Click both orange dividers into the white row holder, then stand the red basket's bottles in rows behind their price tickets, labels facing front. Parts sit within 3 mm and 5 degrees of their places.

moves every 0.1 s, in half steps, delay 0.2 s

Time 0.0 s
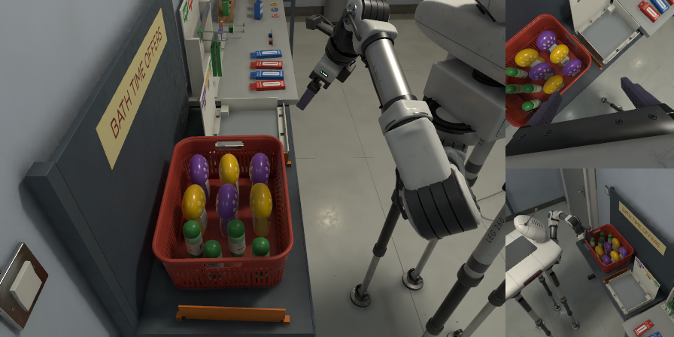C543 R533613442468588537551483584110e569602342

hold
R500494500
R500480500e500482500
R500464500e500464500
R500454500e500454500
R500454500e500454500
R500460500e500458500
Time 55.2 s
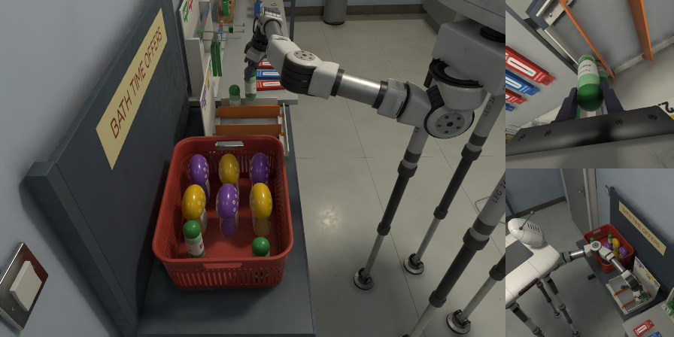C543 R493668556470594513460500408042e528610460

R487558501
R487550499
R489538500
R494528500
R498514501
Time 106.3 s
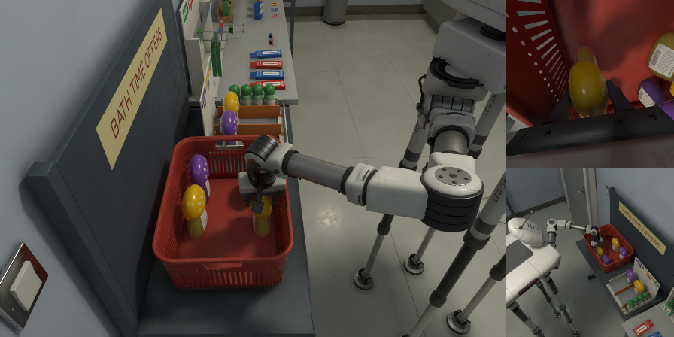C543 R502682416497596527400499490059e580611354

R501382502
R498382507
R498388529
R498400556501502502500
R499430586e461472528
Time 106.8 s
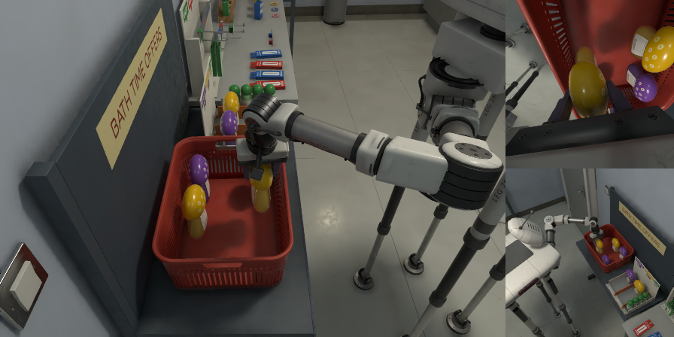C543 R502655417497596527400499490059e582599356

R498460606500502504500e442500528
R497484617500504504500e434502536
R499496620501504504500
R499498620501502504500
R499500620500502504500
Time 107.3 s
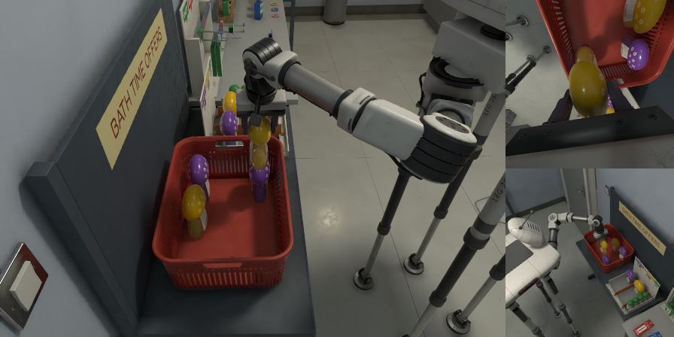C543 R502638440495596526400497492059e570593364

R498500618500502504500e435484565
R499498620501504504500e427512566
R499498620501504504500e429514572
R499500620501502504500e437500582
R498504618500502504500e445490587
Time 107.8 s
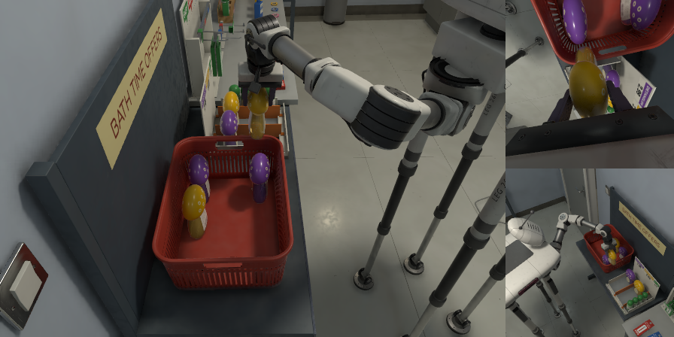C543 R501639472493596527400494495059e553589381

R498510618500502506500
R497524617
R498536612501502504500
R498550606501504504500
R497560600500504504500
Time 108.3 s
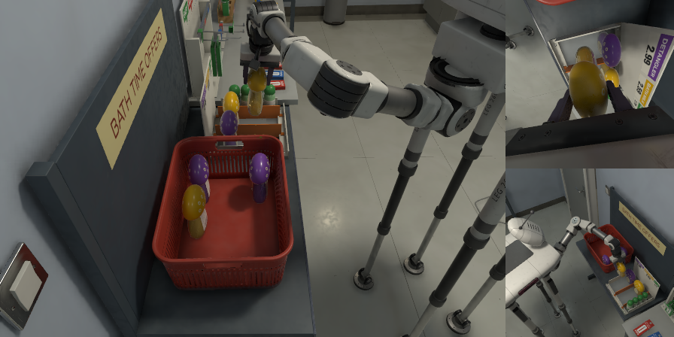C543 R500642504490596527401490497059e538588405

R497568589500502504500
R499570575
R498558556
R499540537501502502500e493514537
R498520516e500498517
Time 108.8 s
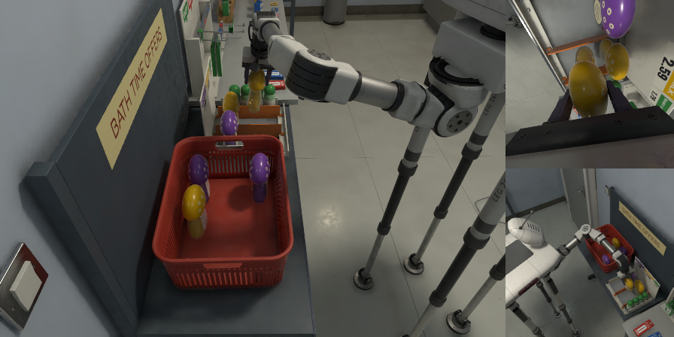C543 R500658530488596526401488499059e529595428

R499504503501500502500
hold
R499498498
R500502500
R498518501
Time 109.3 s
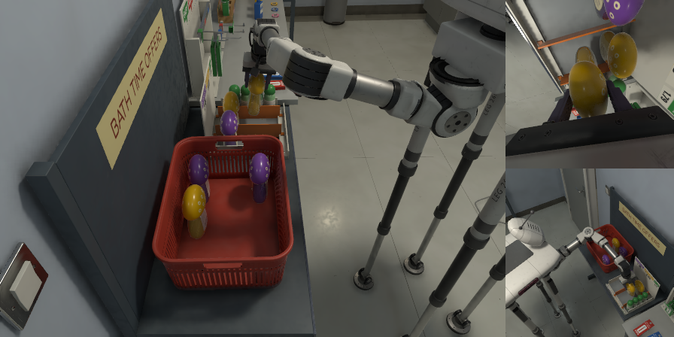C543 R500664535487595527401487500059e529596433

R494536500
R489554500
R487560499
R487558499
R487548501
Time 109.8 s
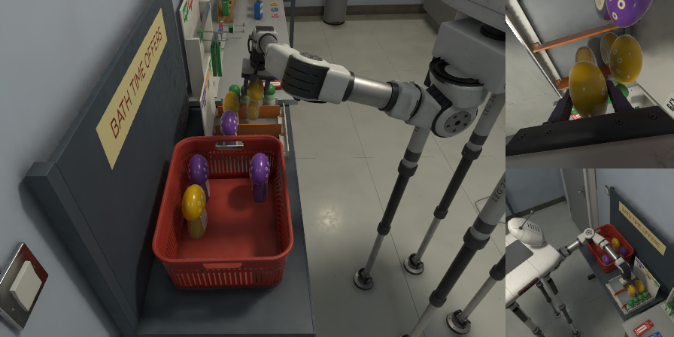C543 R499670535487595527401487500059e527599434

R491536499
R494526500
R497512499
hold
hold
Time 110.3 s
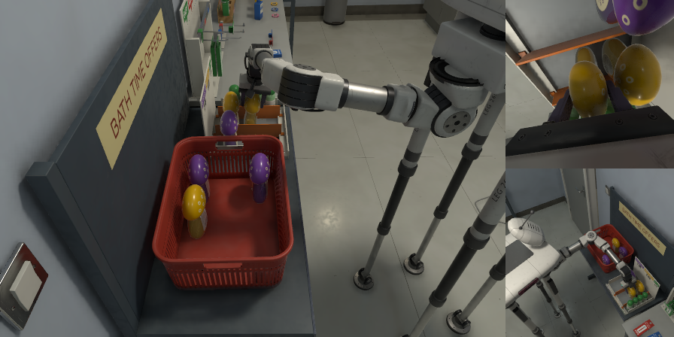C543 R495684535487596527401487500059e526606435

R500502500500500500510
R500502500500500500506
hold
hold
hold
hold
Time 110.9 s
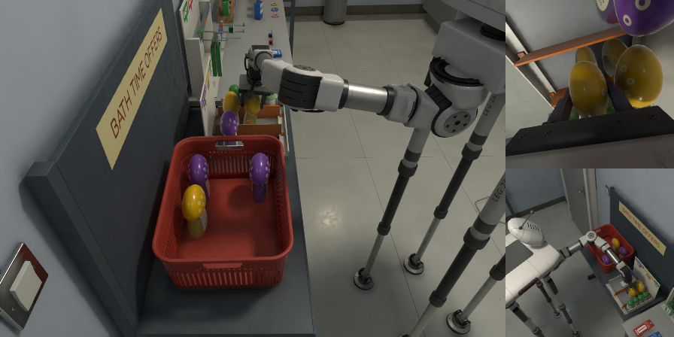C543 R495684535487595527401487500065e526606435

hold
R503482501
R503462501499502498500
R500448500
R497446493498500501500
R488446464494500500500
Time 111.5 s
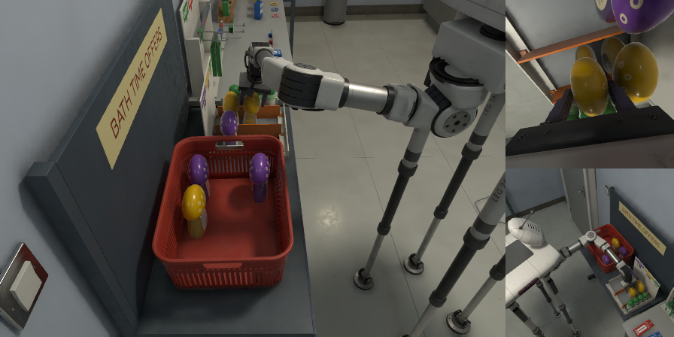C543 R496682535487595527401487500065e526605435

R477444434489500498500
R467448408486500497500
R464452394484500498500
R461462386483500496500
R460474385481500496500
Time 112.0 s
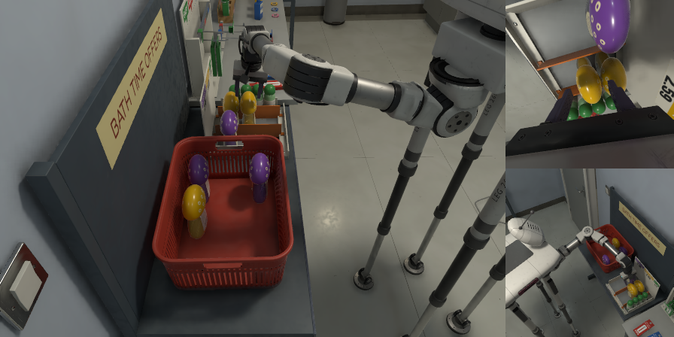C543 R491666523489597520401488501065e529596427

R460486383481500496500
R461494380480500497500
R458498379480500497500e509514451
R458500379481500496500e506524453
R459502381481500496500e510512460
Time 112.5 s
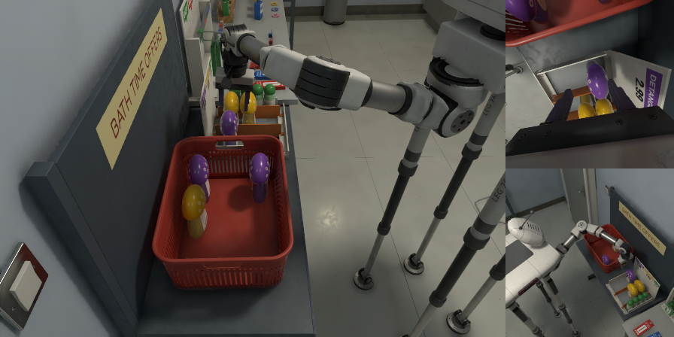C543 R482660495492599506400491503065e534591413

R461502380480500497500
R461504380480500497500
R459506381481500496500
R459510381481500496500
R459514381480500497500
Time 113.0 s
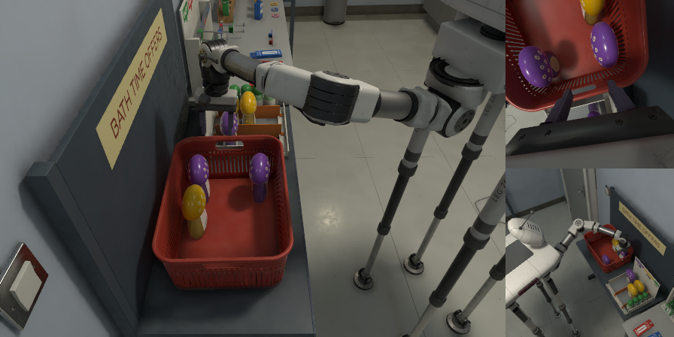C543 R470660459495599487400496505065e536594403

R462516388482500498500
R465518396484500498500
R473516418487500499500
R481512445491500499500
R489506472494500500500
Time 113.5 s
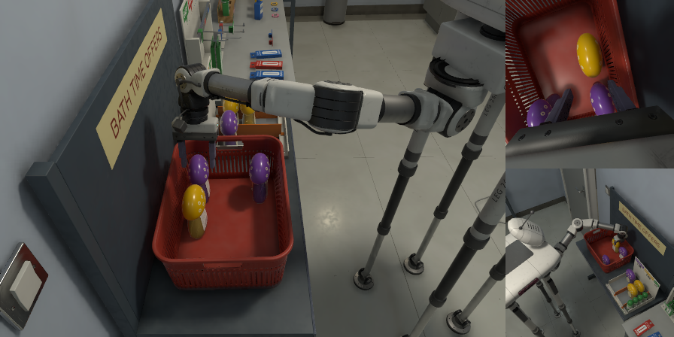C543 R461663431498596473400499505065e537596398

hold
hold
hold
R500518494500500500508
R499536487
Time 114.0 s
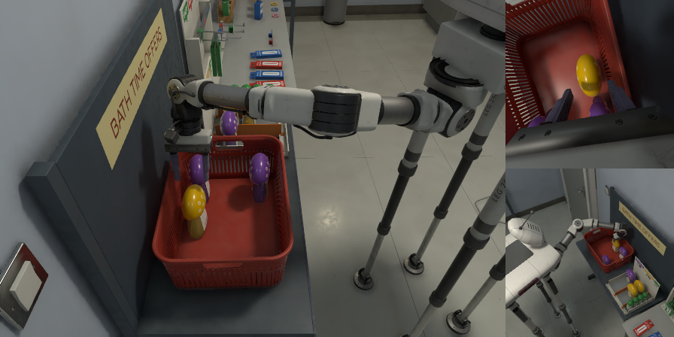C543 R458666421499594467400501505065e537597398

R500550483
R499552481
R501552480
R500548483
R499540487
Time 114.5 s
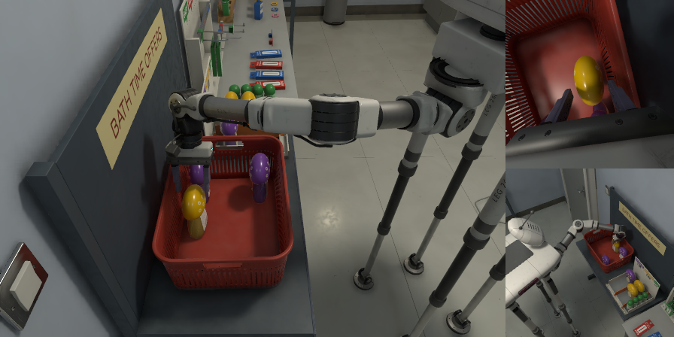C543 R458675417499594467400501505065e537602396

R498530490
R500516494
R501506497
hold
hold
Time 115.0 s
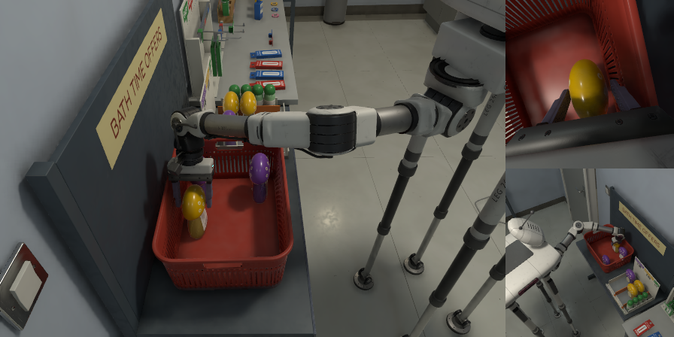C543 R458684414499594467400501505073e536606394

R500500500500500500484
hold
hold
hold
hold
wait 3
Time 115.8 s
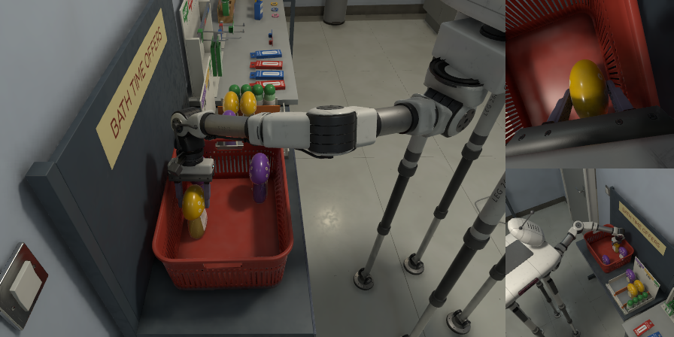C543 R458685414499594467400501505060e536606394

R500474500500500500494
R500444500
R500412500500500500494
R499392503
R498380501
R501378502
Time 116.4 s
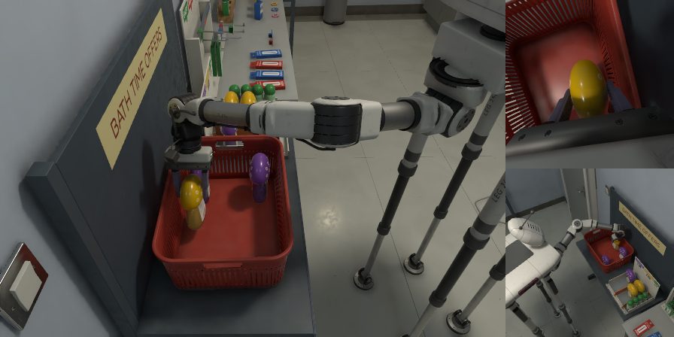C543 R458671414499594467400501505059e538601394

R507382512501508497500
R513388527504518494500
R524404551507536491500
R534426573510552488500
R542454587511562485500e502498495
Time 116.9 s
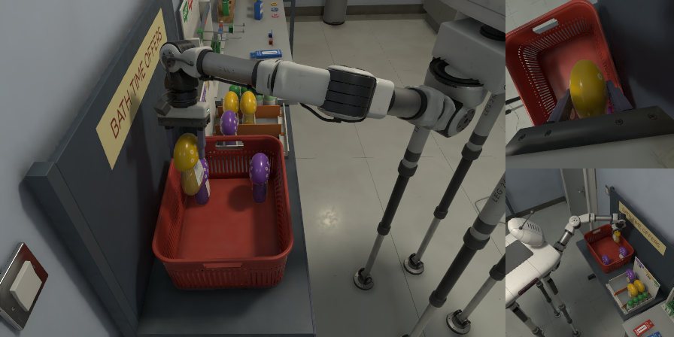C543 R459643417499595468401503511059e542587398

R544478592513566484500e496514491
R546494592512566487500e497512493
R546498594513568489500
R547500595514570491500
R547500595512570493500
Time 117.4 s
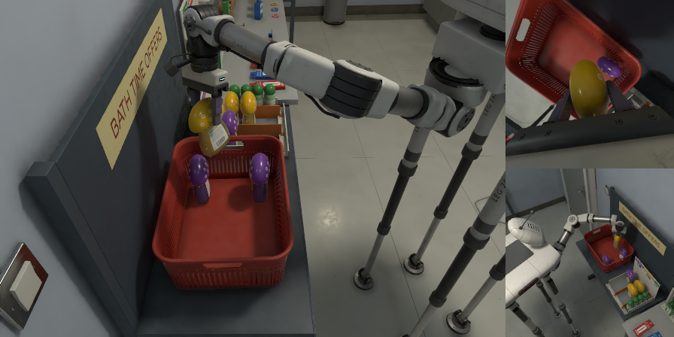C543 R469632439496598480423510563059e543585397

R545500594511568496500
R545498594511568496500
R547500595512570498500
R547500595511570500500
R546498594510568503500
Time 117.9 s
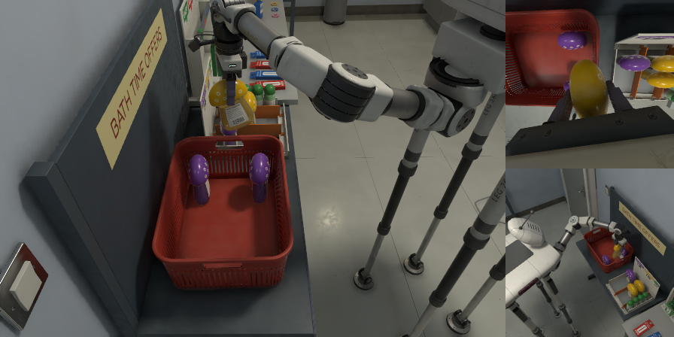C543 R483632467493600496484503599059e541588399

R546498594510568505500
R546502594509570507500
R546506594509570507500
R546516594510568509500
R546526594509568512500
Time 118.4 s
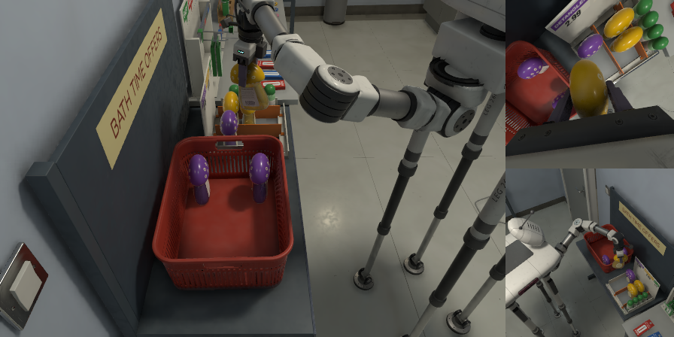C543 R495632492490599510547496588059e536593405

R546540592508568514500
R545552590508566516500
R541566585508562516500
R539576579506556517500
R535582570506550517500
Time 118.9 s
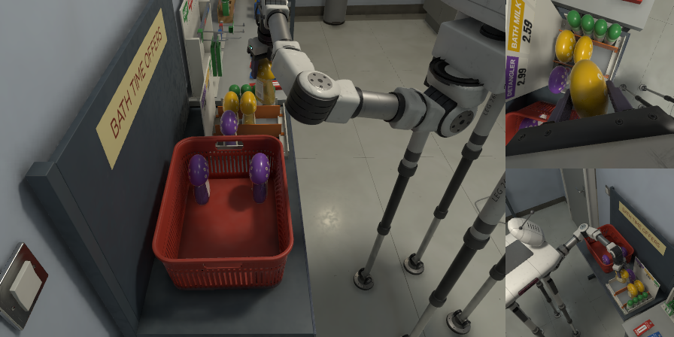C543 R507643517489596524590500544059e530601415

R532578561506544515500
R523562545504532511500
R516542530501522508500
R508520514500512504500
R502506506501504502500
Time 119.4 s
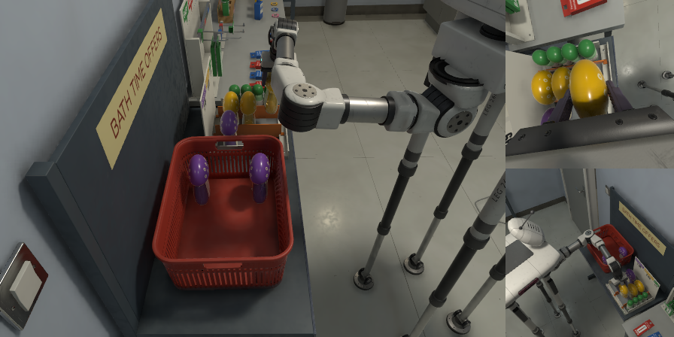C543 R515662534487594533599512506059e525613424

hold
hold
R497516497e499518496
R493536498e497530499
R489554498e497534499
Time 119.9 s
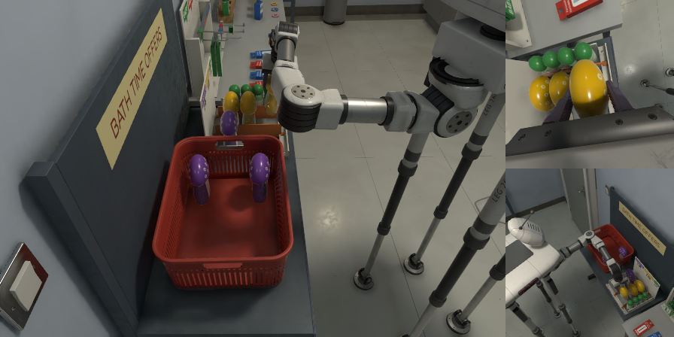C543 R515664535487593534599513502059e525614426

R485560499e499530496
R487558499
R489550498
R489536500
R494526500
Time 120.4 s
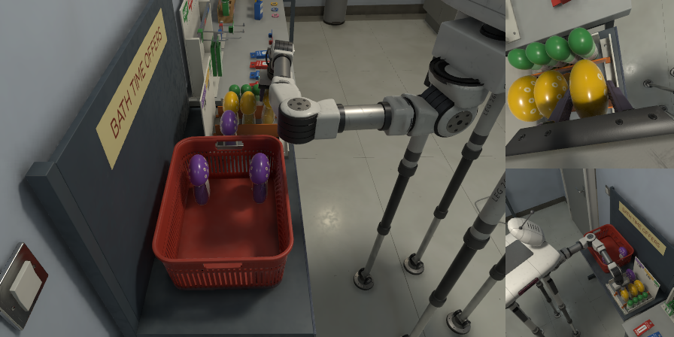C543 R512679535487593534599513502059e525622426

R498512501
hold
hold
R500502500500500500510
R500502500500500500506
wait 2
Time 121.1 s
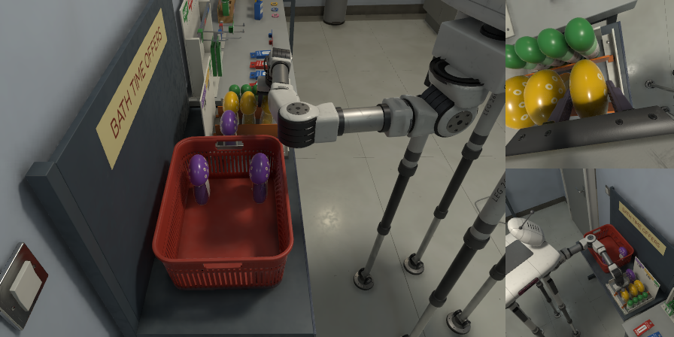C543 R511684535487593534599513502059e525626426

hold
hold
hold
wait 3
R500480500
R500460500
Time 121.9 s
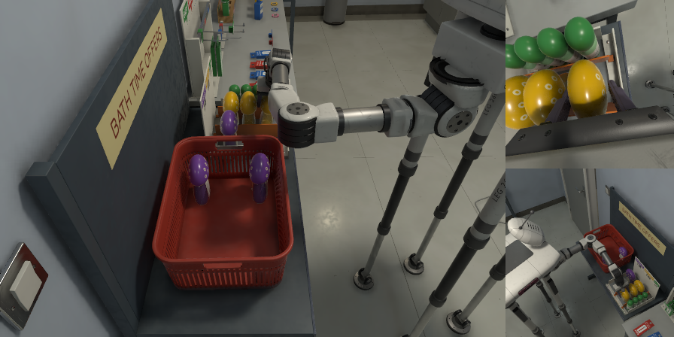C543 R511684535487593534599513502065e525626426

R499450498
R496450495
R482446475495498498500
R469444452489498498500
R454444430485498495500
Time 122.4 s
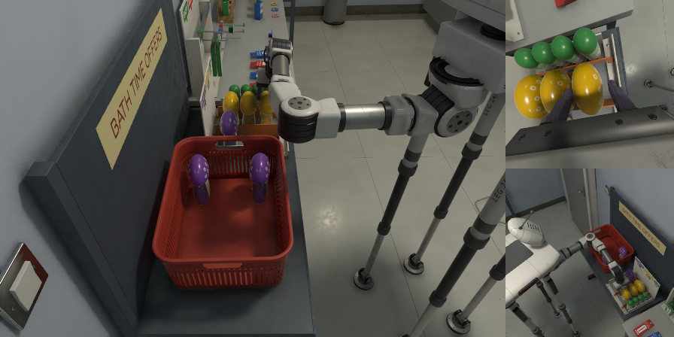C543 R510675535487593534599513502065e525621425

R445448416483498494500
R437460406481496494500
R435474403479496495500
R434488399478498493500
R434496399478498493500
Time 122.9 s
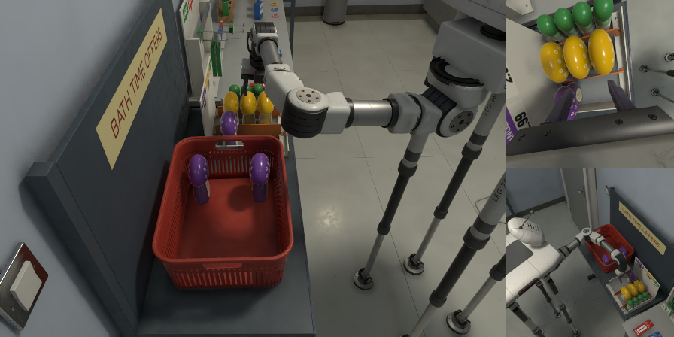C543 R498661516490597521600509503065e527611417

R434500399477496496500
R434500399477496496500
R434502399479496495500
R433506397479496495500
R433510397477496496500
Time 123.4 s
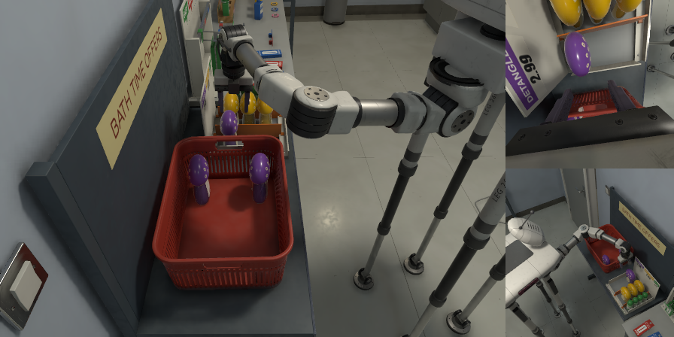C543 R481659488496600501600504504065e529607411

R436514400477498496500
R438518406480498497500
R444520414481498496500
R455518434484498498500
R470514456489498500500
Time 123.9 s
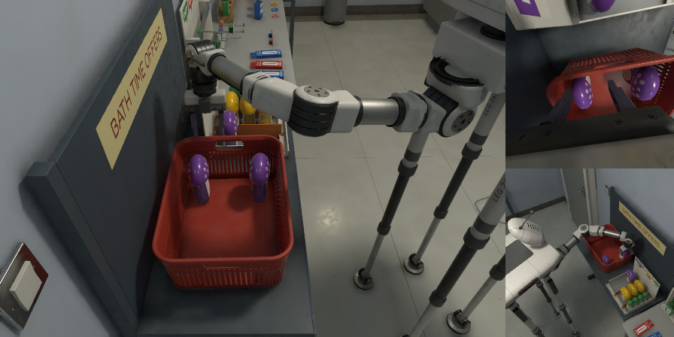C543 R464663461501598482600500507065e529606411

R485508478
R495502493498500501500
hold
hold
hold
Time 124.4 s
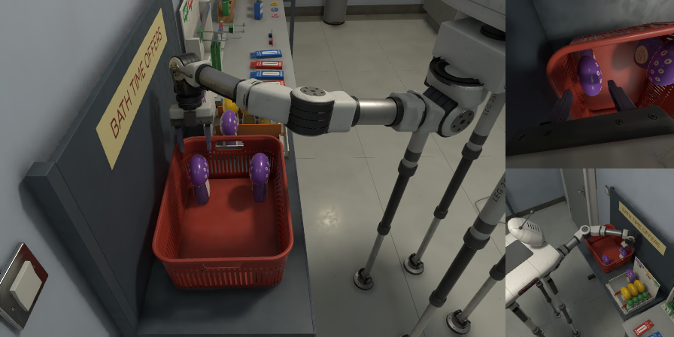C543 R457666450503596474600499508065e528608413

R500518494500500500505
R499536487
R501550485
R501552485
R501552487
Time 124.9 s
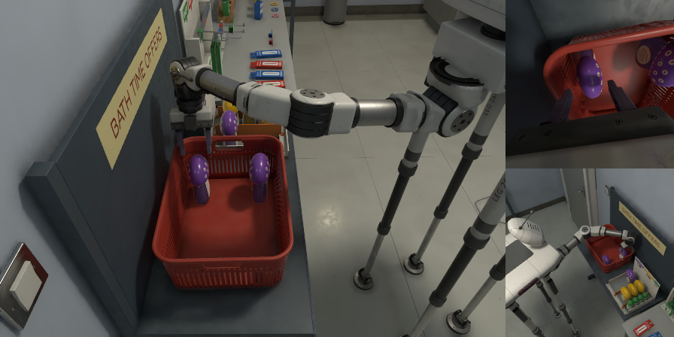C543 R457668450503596473600499508065e528610412

R503550486
R501540487
R501530491
R500516496
hold
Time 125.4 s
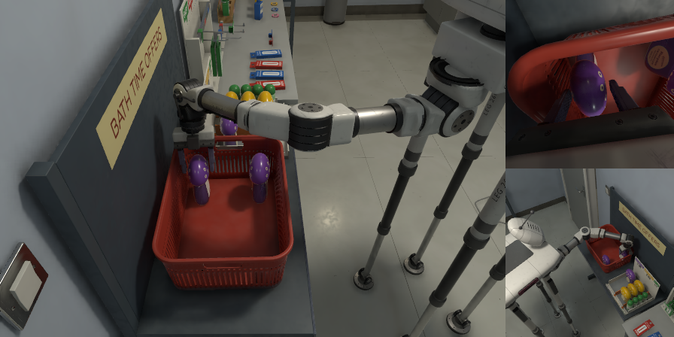C543 R457683445503596473600499508070e529616409

R500500500
hold
R501500502500500500487
R500500500
hold
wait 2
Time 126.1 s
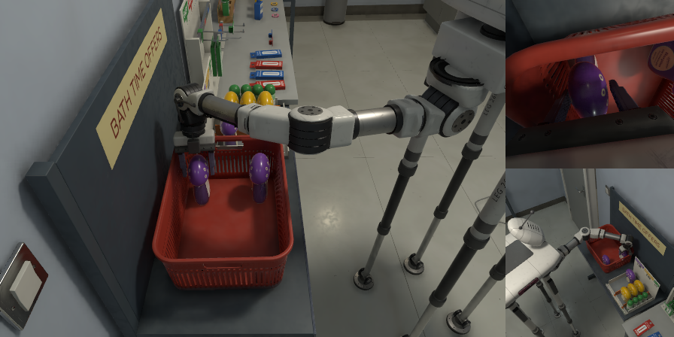C543 R457685445503596473600499508070e529617409

hold
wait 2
R500474500500500500494
R500444500
R500410500500500500494
R501388502
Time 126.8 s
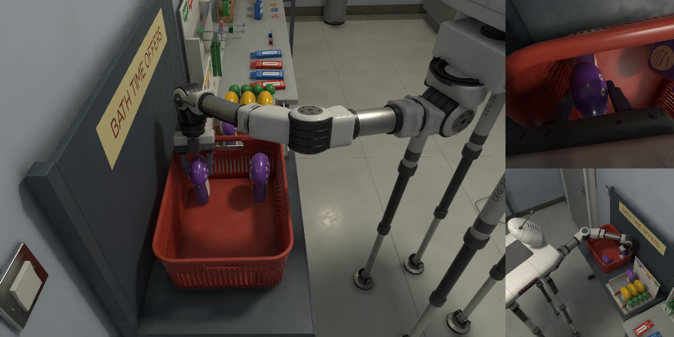C543 R457685445503596473600499508060e529616409

R499378503
R499376503501498502500
R505378509501488504500
R513384517503476507500
R522404530507458512500
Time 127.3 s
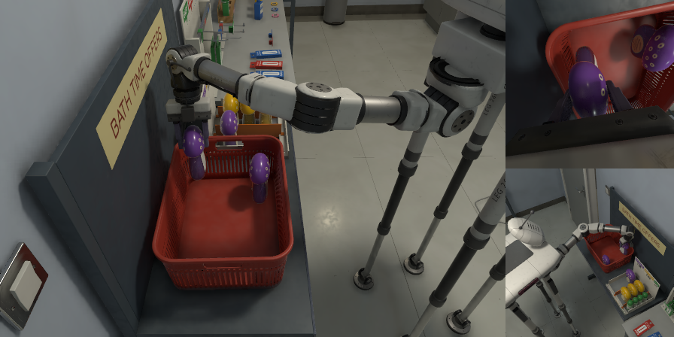C543 R457658445503596474600499508059e531602411

R528430541511442517500
R533460547511434517500e511486489
R536480548513430517500e507496485
R536494548514428514500e507494485
R535498547514428514500
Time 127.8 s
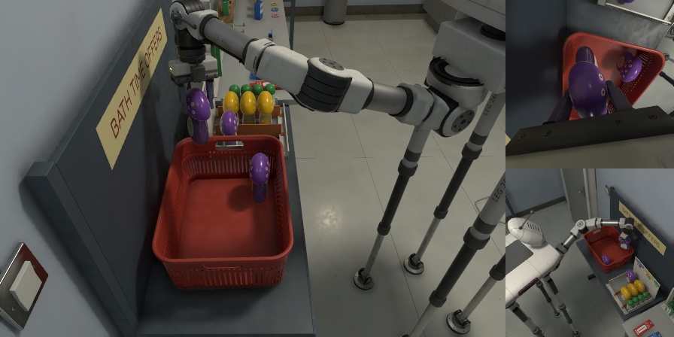C543 R462633452501598480590508543059e534592412

R535498547513430512500
R536498548514430510500
R534498549515428507500
R534498549515428507500
R536498548517428504500
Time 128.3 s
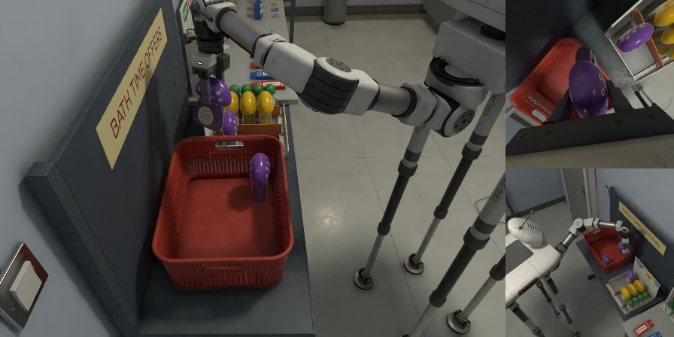C543 R471632465497600491544509589059e536590408

R536498548517428504500e503504490
R535500547516428502500e496518491
R535504547517430500500
R536510548518430497500
R536518548518428497500e495522491
